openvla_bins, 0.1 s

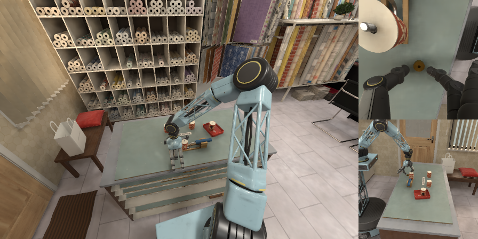R -34 241 957, 0 77 64, 22 62 -75, 40, tips 0 -33 176, 30 122 159, 0 31 178, -30 124 158. Base. Camera 1692, 0 -76 -64

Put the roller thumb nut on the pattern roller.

128 129 128 128 128 128 69 128 128 128 128 128 128 128 128 128 128 128 128 128 128 128
